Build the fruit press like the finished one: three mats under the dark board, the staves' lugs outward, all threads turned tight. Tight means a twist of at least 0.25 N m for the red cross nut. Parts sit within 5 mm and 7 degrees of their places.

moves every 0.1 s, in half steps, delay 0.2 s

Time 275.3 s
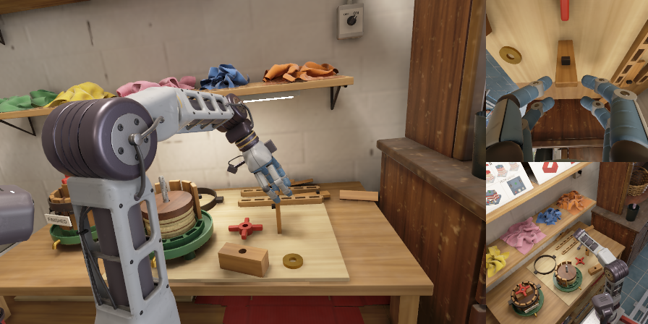C518 R517581426548588496510499599042t518471647i518529647m482529647r482471647e451519343

hold
Rt500502500i500498500m500498500r500502500
Rt500506500i500495500m500495500r500505500
Rt500509500i500491500m500491500r500509500
Rt500510500i500489500m500489500r500511500
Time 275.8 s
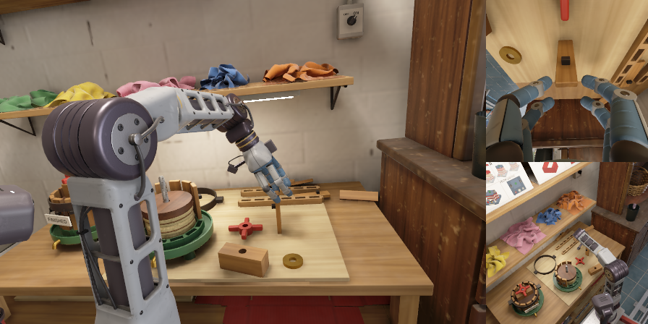C518 R517581426548588496510499599041t518472647i518528647m482528647r482472647e451519343

Rt500505500i500489500m500489500r500511500
Rt500500499i500500499m500495500r500505500
Rt500503499i500496499m500499500r500501500
Rt500511497i500489496m500493497r500507497
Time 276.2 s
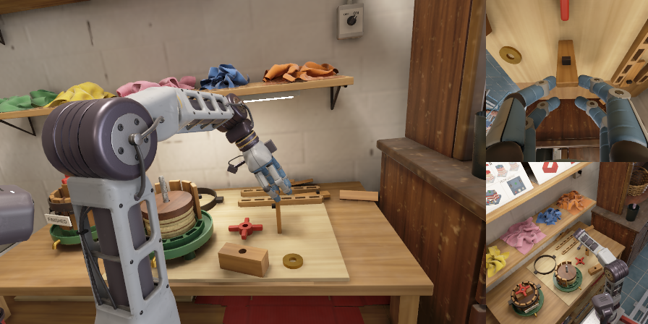C518 R517581426548588496510499599028t518478648i518522648m482517647r482484647e451519343

Rt500516495i500479493m500484493r500516493
Rt500519493i500473489m500479490r500521490
Rm500485493r500515493
Rt500519493i500472489
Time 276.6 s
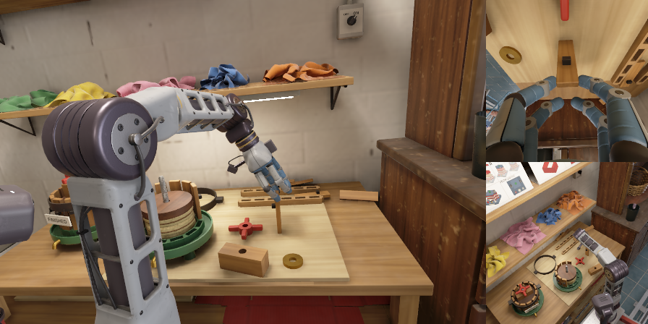C518 R517581426548588496510499599027t518480647i518522647m482507643r482493643e451519343

R500496500i500473489
R500480500
R497462500
R485452494498494501500
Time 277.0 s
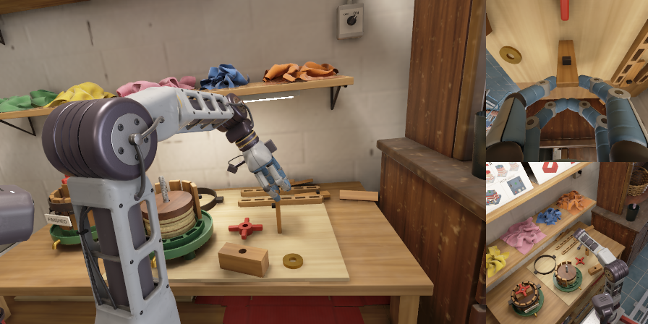C518 R517579426548588496510499599026t518480647i518522647m482506642r482495642e450519343

R466454489494486502500
R435462475490474503500
R409470467485462504500
R392476460485456504500
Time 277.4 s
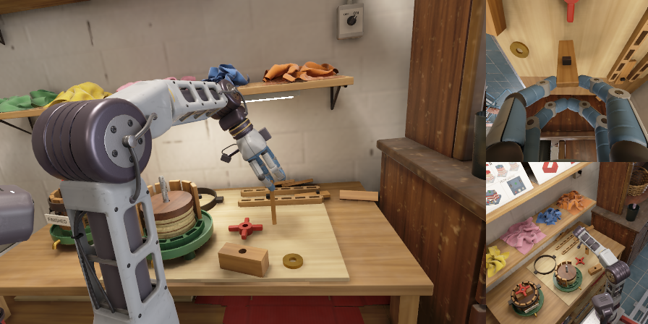C518 R510571424547588497501503600026t518480647i518522647m482506642r482495642e448519338

R390484459485454507500
R388486458488452507500
R390488459488452507500
R390488459491452507500
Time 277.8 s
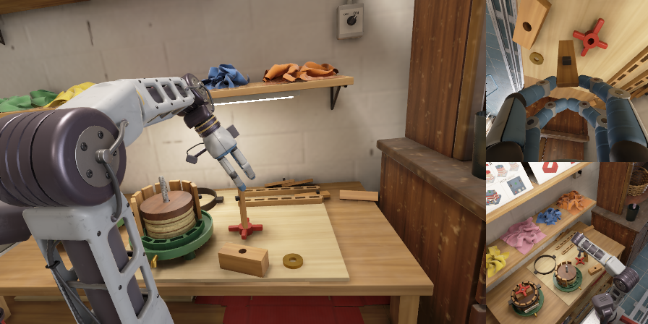C518 R488567416545589503469512594026t518480647i518522647m482506642r482495642e446520322

R390490459493454508500
R386490462501456507500
R386492465503460508500
R384494469509464508500
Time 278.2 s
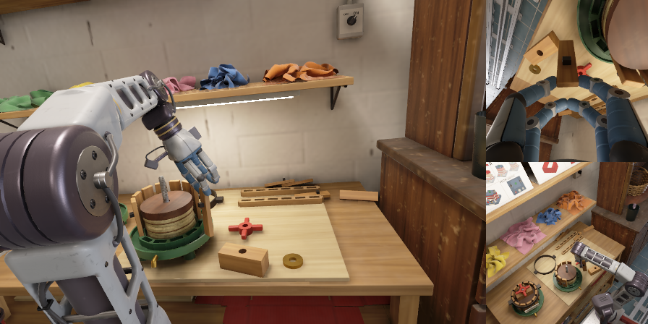C518 R465565408539591514440514579026t518480647i518522647m482506642r482495642e453523308

R383496474515470509500
R381498481521476507500
R385500486523480507500
R404502494522484506500
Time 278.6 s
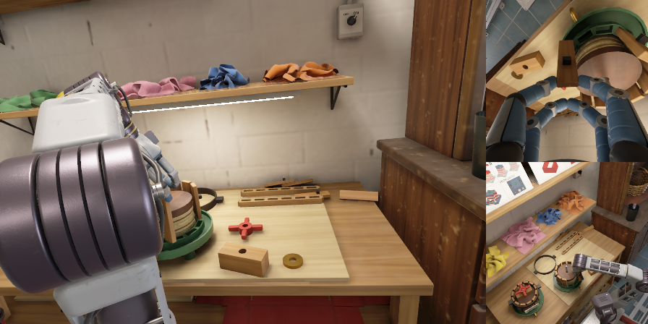C518 R442564403531590530424504565026t518480647i518522647m482506642r482495642e469526305

R430504504518490506500
R472506522
R506506531
R517504525501500502500
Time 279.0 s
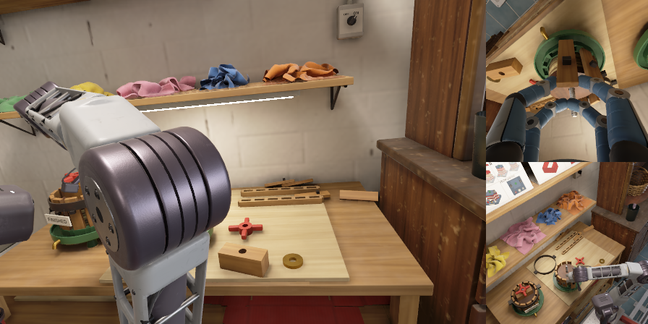C518 R428564405525586543419494559026t518480647i518522647m482506642r482495642e476526311

hold
hold
hold
R506504508500500503500
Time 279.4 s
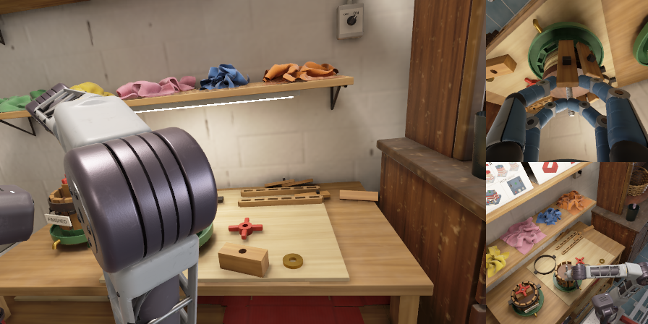C518 R430565408525586544419494559026t518480647i518522647m482506642r482495642e474526309

R511508514499502506500
R511508511
hold
R500502500
R498504501
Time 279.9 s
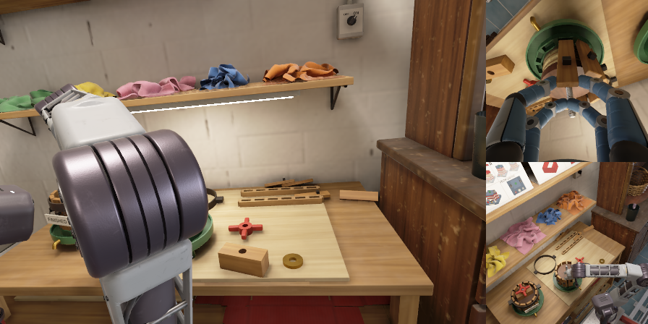C518 R432566410523587543420492559026t518480647i518522647m482506642r482495642e472526308

R498506501
R500508500
R499510498
R500514500
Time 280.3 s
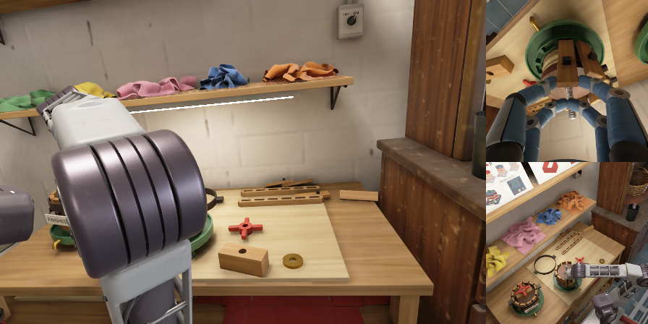C518 R431567410523587543420492559026t518480647i518522647m482506642r482495642e472526308

R498518501
R498518501
hold
hold
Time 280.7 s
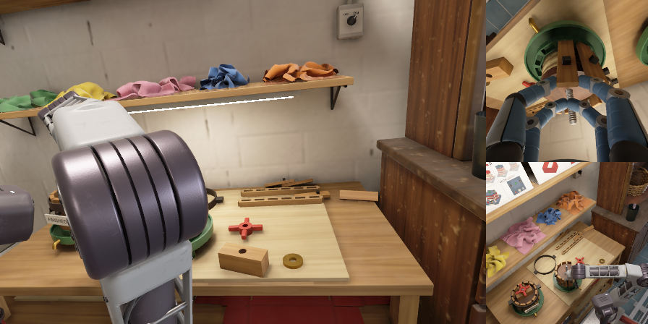C518 R431570410523587543420492559026t518480647i518522647m482506642r482495642e472526308

R500500500
hold
Rt500514495i500479493m500492496r500508496
Rt500505499i500493498m500497499r500503499
Rt500499500i500501500m500501500r500499500
hold
Rt500499500m500501500r500499500
Ri500500499r500499500
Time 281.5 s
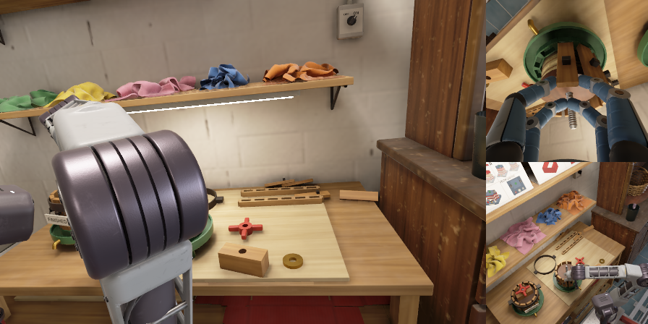C518 R431571410523587543420492559029t518479647i518524647m482507643r482493643e472526308

Rt500497500i500502500m500503500r500497500
Rt500494499i500506499m500511501r500490501
Rt500491499i500509500m500517503r500482503
Rt500495499i500507499m500516503r500483503
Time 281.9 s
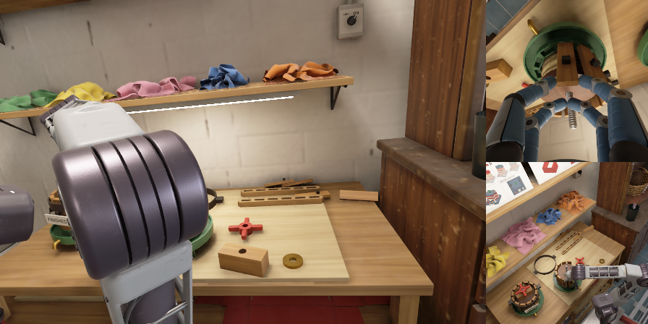C518 R431571410523587543420492559033t518476647i518525647m482509643r482491643e472526308

Ri500504500m500512503r500487503
Ri500501500
R500496500
R502476499t500501500m500502500
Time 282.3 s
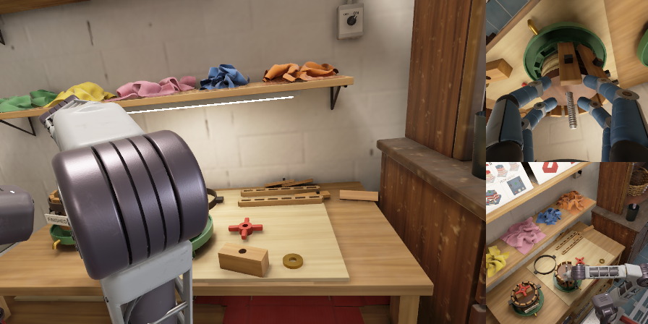C518 R431571410523587543420492559046t518470646i518532646m482526646r482473646e472526308

R506454498r500499500
R528446501502504499500i500499500
R555452503503508498500i500498500
R586472506505512496500i500497500
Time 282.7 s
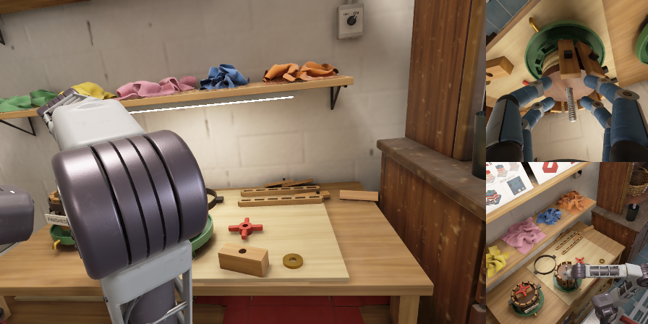C518 R432565410523587543420492559046t518471646i518532647m482529647r482472647e471526307

R605492512506516495500
R615510517508520494500
R614518520509522493500
R614526525509524493500
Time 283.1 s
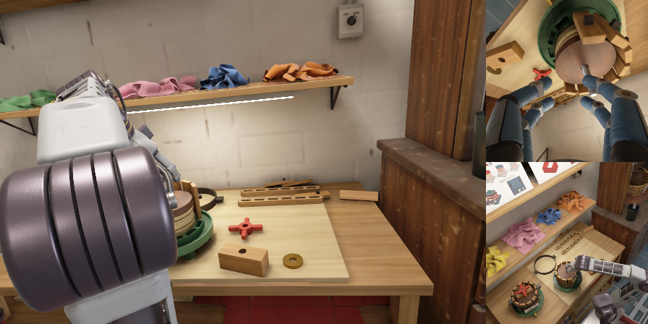C518 R450560411529585544426491566043t518471646i518530647m482529647r482471647e463528297

R612530529509524493500
R608534535509528493500
R605536537512530493500
R603538544512532493500
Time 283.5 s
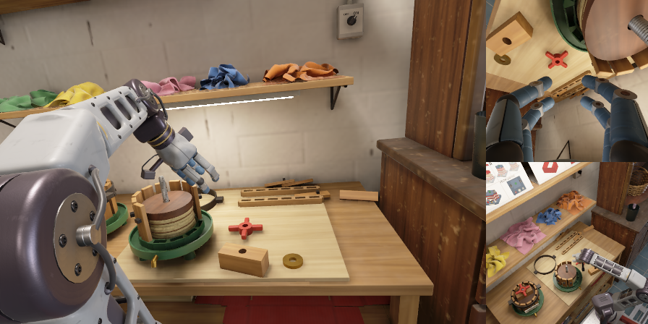C518 R473565416539581543437490577043t518471646i518530647m482529647r482471647e448527297

R601540548511532491500
R599542555509532493500
R596544557511532494500
R592544563512530496500
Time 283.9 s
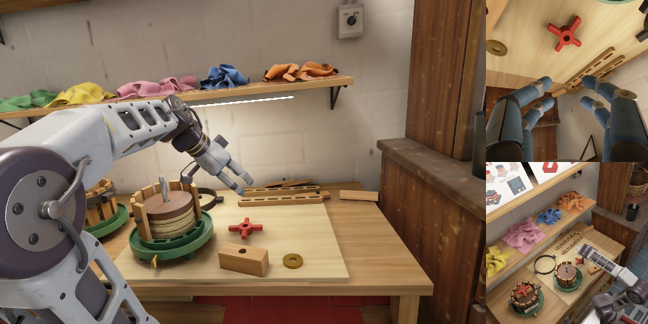C518 R494572425552576539455486588043t518471646i518530647m482529647r482471647e443522311

R590544564509530495500
R589544568506528498500
R587544569504524502500
R588542571501522504500
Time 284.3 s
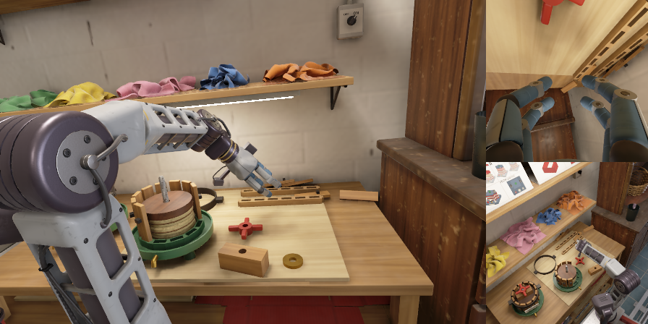C518 R513580437562572531474481595043t518471646i518530647m482529647r482471647e447519333

R588540571498518507500
R587540572494516512500
R585538573491512515500
R586536575488510517500
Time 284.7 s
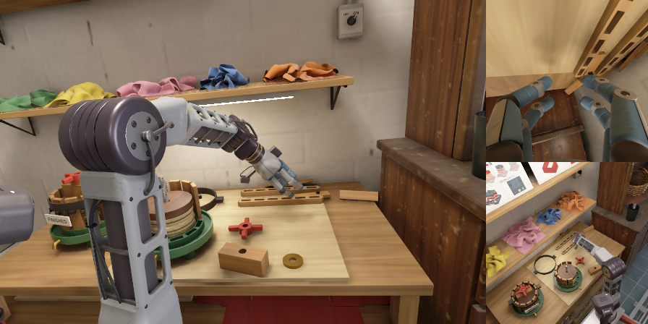C518 R531588451562575522489481598043t518471646i518530647m482529647r482471647e457520357

R586536575485508519500
R585534573483504524500
R581534571484502525500
R568530558486500521500
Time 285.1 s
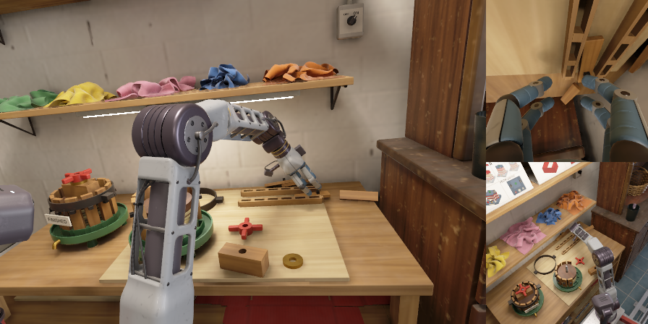C518 R548596466552585510498490599043t518471646i518530647m482529647r482471647e473530382

R550526545488500517500
R527514525493498511500
R510506510
hold
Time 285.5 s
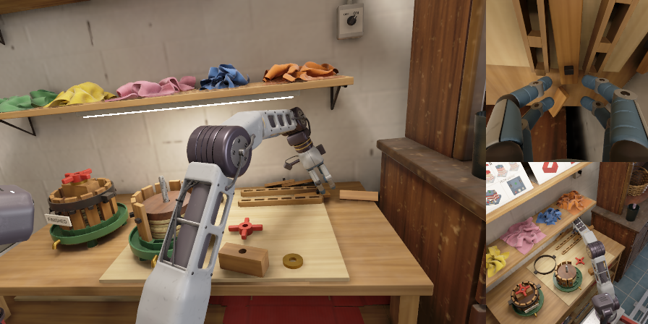C518 R560602477539592501499500600042t518471646i518529646m482529647r482471647e486544397

hold
R513514497498504497500i500502501
R523526494495506496500
R523536494
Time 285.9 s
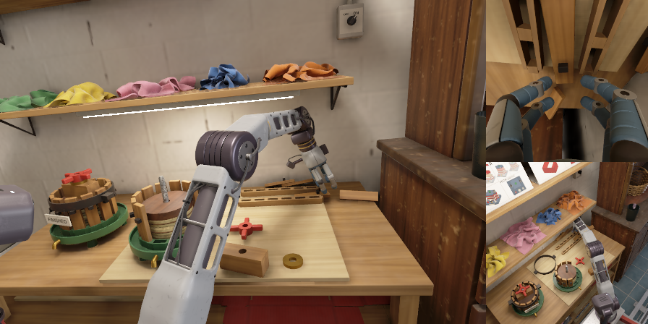C518 R561602477538592501499500600041t518471646i518528646m482529647r482471647e487545398

R516528498499502498500
R509518498
hold
hold
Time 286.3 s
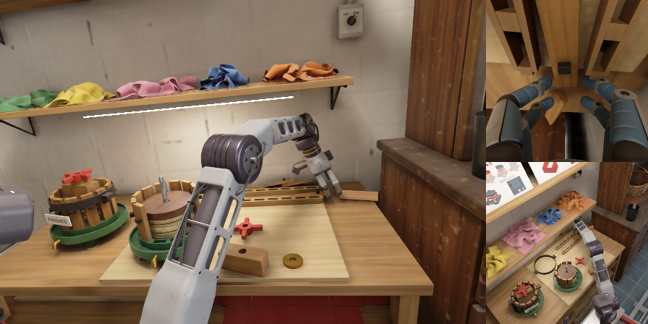C518 R565608476539592497501502600043t518471646i518530647m482529647r482471647e489547400

R498500501
hold
hold
Rt500503500i500496500m500497500r500504500
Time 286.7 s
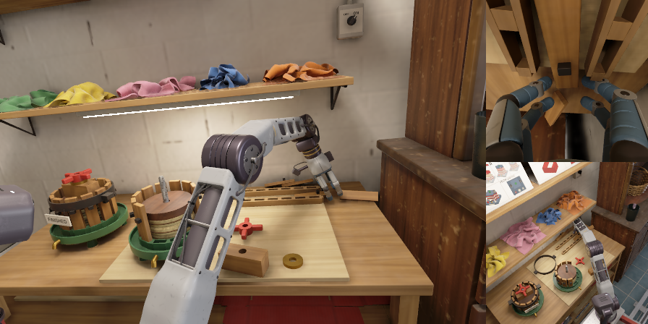C518 R565608476539592498501502600043t518471646i518530647m482529647r482471647e489547399

Rt500506500i500493500m500493500r500507500
Rt500509500i500490500m500490500r500510500
Rt500511500i500489500m500489500r500511500
Rt500501500i500497499m500497499r500503499
Rt500506498i500489496m500492497r500509497
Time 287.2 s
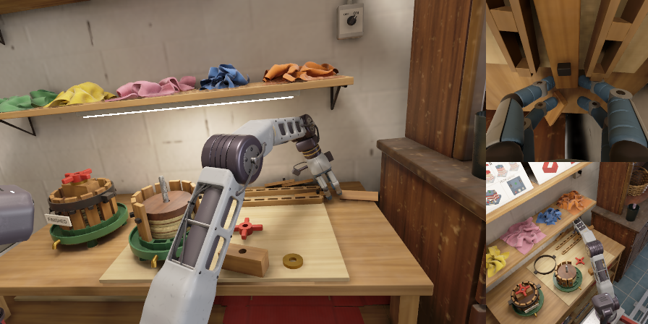C518 R565608476539592498501502600029t518478647i518523647m482520647r482480647e489547399

Rt500511495i500480492m500486494r500515493
Rt500516493i500477490m500482492r500519491
Ri500477491
Rt500518493i500474490m500489496r500510496
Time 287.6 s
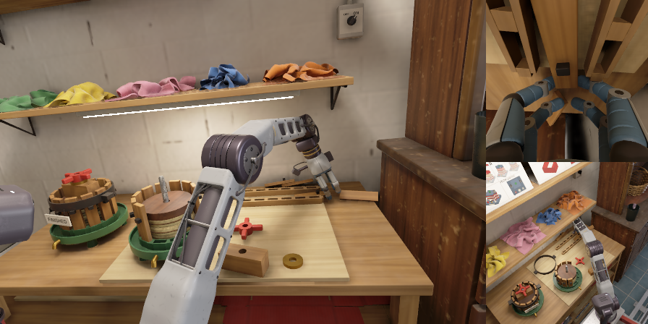C518 R565608476539592498501502600026t518479646i518521646m482507642r482494641e489547400

R500492500i500473489m500490496
R500476500t501519493r500510496
R499466498500500503500m500489495r500511495
R496470495501500507500i500472489
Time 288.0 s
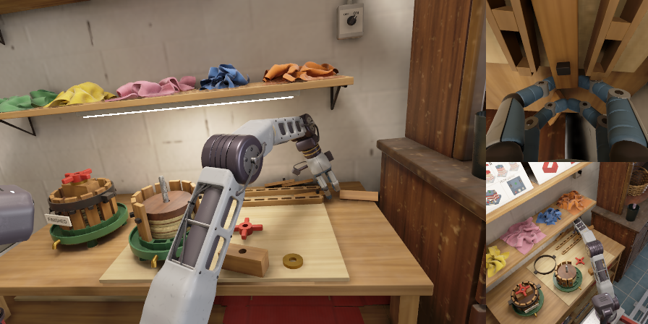C518 R565606476539592498501502600026t518479646i518521646m482506642r482495641e489547399

R494480489500500513500t500519493
R492486483499500518500
R493490485501500517500
R497496492500500510500t500511496i500483493m500486494r500514494
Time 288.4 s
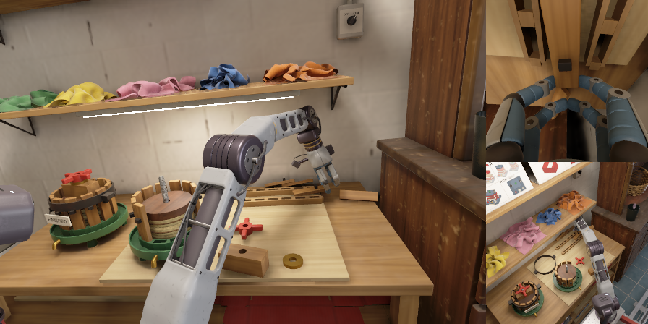C518 R563602475532595498501502600003t519490643i518508643m482506642r482495641e490547399

Rt500509497m500485493
Rt500493505i500510506m500508505r500491505
Rt500497502i500503503m500501502r500498502
Rt500494503i500509504m500507504r500492504
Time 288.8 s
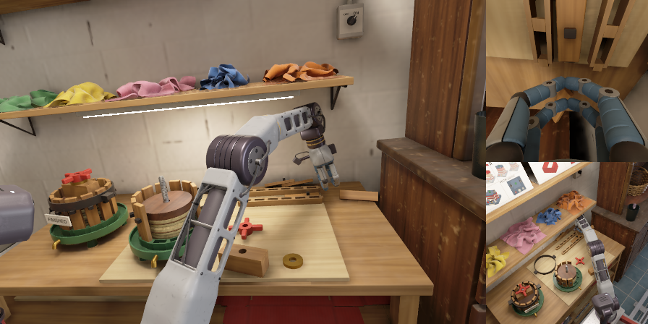C518 R563601474528596498501502600000t519492644i518504643m482507643r482495643e491548399

Rt500496501i500508502m500506502r500493502
R501500504499500493500t500493502i500511502m500510502r500490502
R499500508501500484500t500491501i500511501m500510501r500489501
R499500511501500482500t500489500i500511500m500511500r500488500
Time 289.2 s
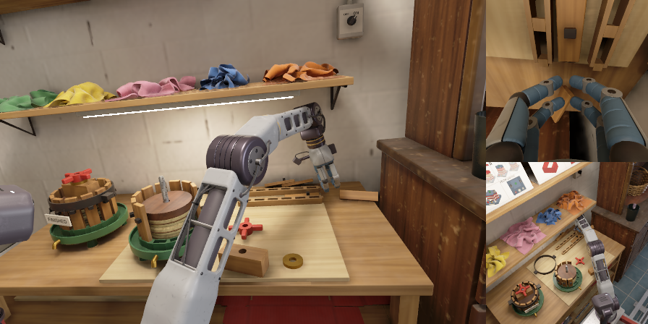C518 R563601474529596497501502600014t519485646i518514646m482514647r482486646e491548399

R499500508501500482500t500489500i500511500m500511500r500488500
R500504510499502483500
R499502508499502483500i500505500
hold
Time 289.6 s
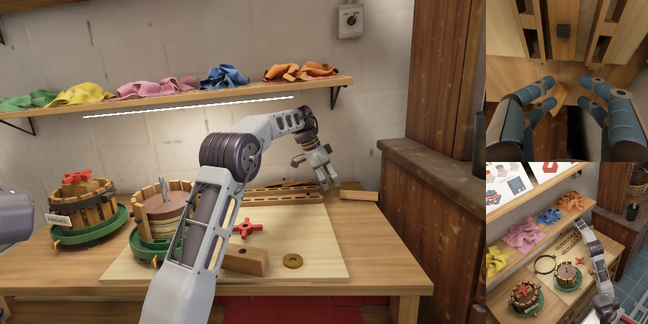C518 R563601476541591498502502600039t519472647i518527647m482527647r482473647e487545398

hold
hold
R500500500500498500500r500501500
R499498498506488501500t500497500i500503500m500503500r500497500
R498494497508476501500t500493500i500506500m500507500r500494500
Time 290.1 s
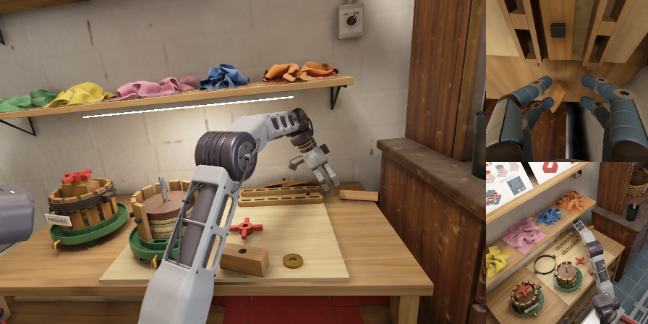C518 R563601476545589497502502600042t519471647i518529647m482529647r482471647e486545398

R498490494512466503500t500490500i500510500m500510500r500490500
R499490493512462503500t500489500i500511500m500511500r500489500
R500488490512460503500t500489500i500512500m500512500r500488500
R498490491511458501500t500489500i500512500m500512500r500488500
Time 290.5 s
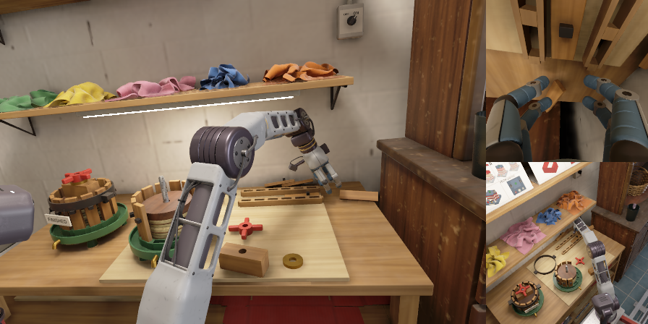C518 R563600476543590511485496599057t519463647i518536647m482536647r482464647e484538390

R495490491511456501500t500489500i500512500m500512500r500488500
R490488490510454500500t500489500i500512500m500512500r500488500
R484488492507454499500t500489499i500512499m500512499r500488499
R479490493506454498500t500489499i500512499m500512499r500488499
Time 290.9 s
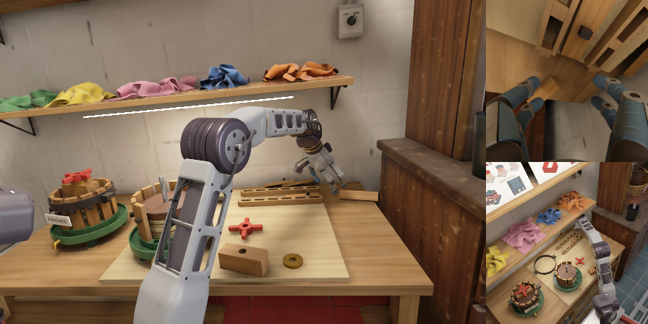C518 R562598475536588530456488589085t519449647i518550647m482550647r482450647e482533381

R475494494506452498500t500489500i500512500m500512500r500488500
R472494494508452497500t500489500i500512500m500512500r500488500
R470498498509452493500t500491501i500510500m500510500r500490500
R466498501510454490500t500494500
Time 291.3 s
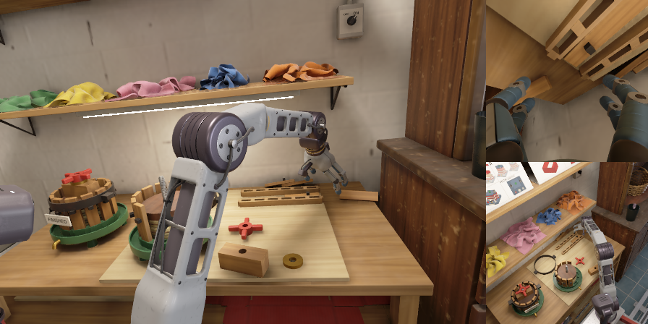C518 R557596474525586544429485569114t519435647i518565647m482565647r482435647e481530375

R464504505512454486500
R461506508513454485500
R459510512515456481500
R460514514517458479500
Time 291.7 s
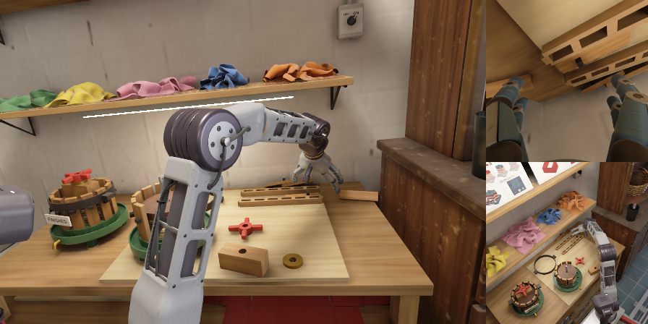C518 R550596475515581557410488542126t519427647i518573646m482573647r482427646e478528371

R463518514515464481500
R470520511514470482500
R481514508509482488500
hold
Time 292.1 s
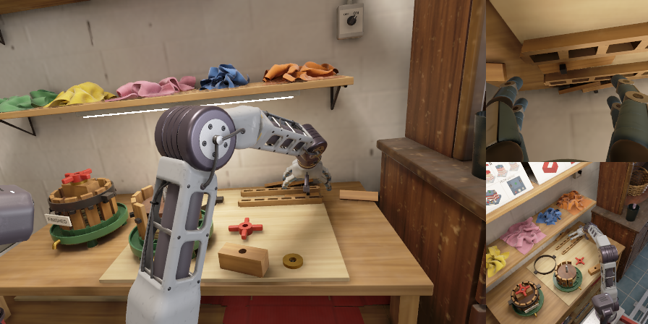C518 R541599478508572568401497515126t519427647i518573646m482573647r482427646e476526369

hold
hold
hold
hold
hold
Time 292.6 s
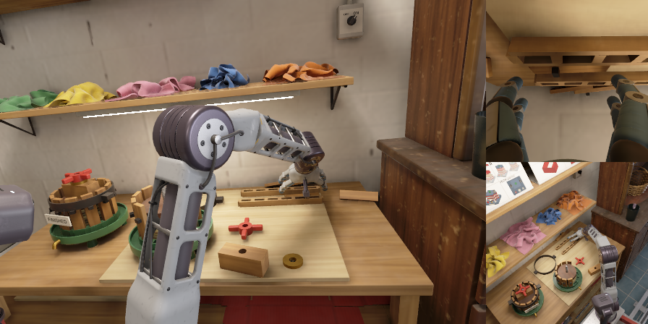C518 R540600478507570571400501509126t519427647i518573646m482573647r482427646e476526368

hold
R496514501501498502500
R493526501
R494534499500498503500
R497530500
R500520500
hold
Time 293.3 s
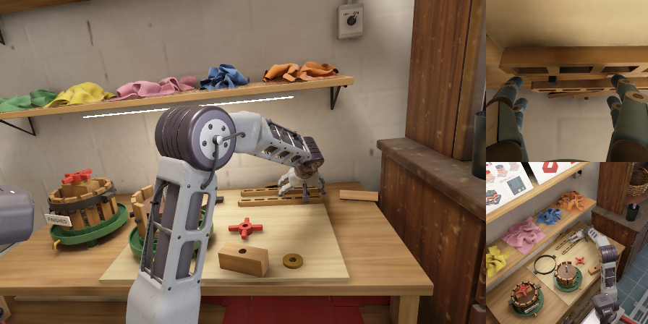C518 R539605479505570571400499508126t519427647i518573646m482573647r482427646e477527370

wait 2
Ri500496500m500497500r500504500
Ri500492500m500493500r500507500
Ri500489500m500491500r500510500
Ri500487501m500490500r500510500
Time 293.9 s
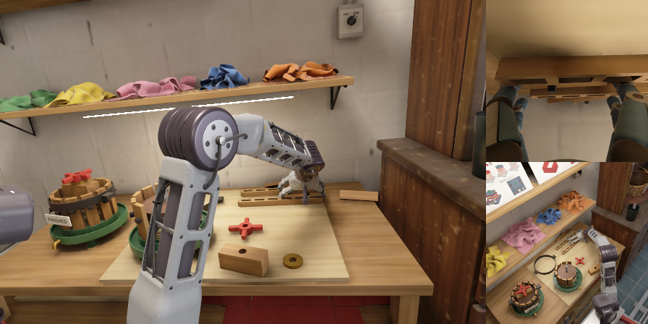C518 R539607479505570571400498508126t519427647i518572646m482571647r482430647e477527370

Rt500504501i500493502m500497501r500504501
Rt500508502i500490503m500495502r500505502
R500502500500498497500t500509502i500488503m500494502r500507502
Rt500509502
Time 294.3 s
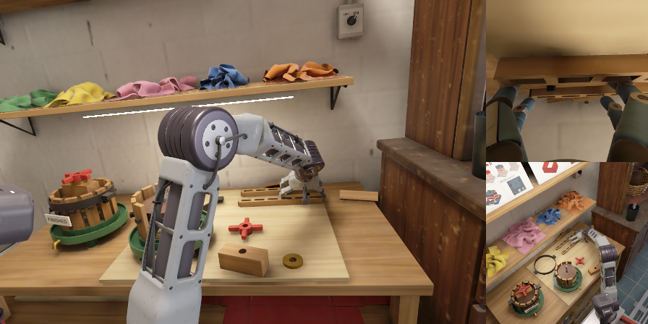C518 R539607479505570571400498509123t519427647i518567646m482562648r482439647e477527370

R500496500t500509501i500487502m500494500r500506500
R500482500t500509501i500484502m500493500r500506500
R500468500t500511501i500482502m500492500r500508500
R500462500t500513502i500480502m500492500r500509500
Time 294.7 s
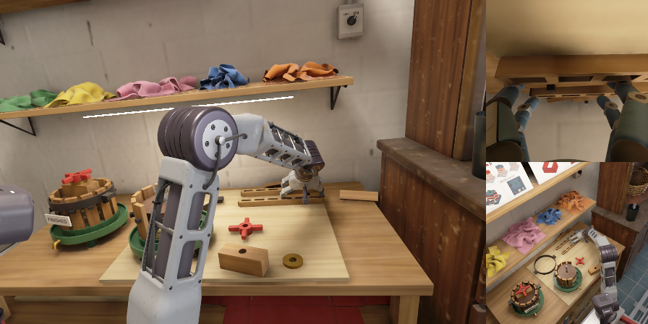C518 R539606479505570571400499508116t518432647i518564646m482555649r482447649e477527370

R500470500t500515502i500479502m500492500r500508500
Ri500478502m500493500r500507500
Rt500516503i500476502m500494500r500506500
Rt500517503i500474502m500494500r500506500
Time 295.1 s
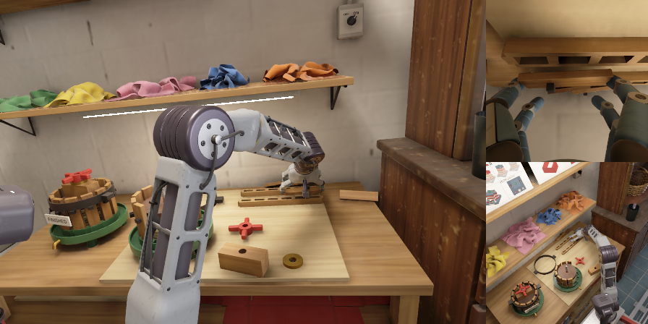C518 R539600479505570571400499508115t518433646i518564646m482545649r482456649e476526368

Rt500513503i500480502m500502500r500498500
R498492497500508510500t500509502i500486502m500510500r500490500
R493482491501524524500t500508501i500489501m500513499r500487499
R488468481502542544500t500507501i500491501m500512499r500488499
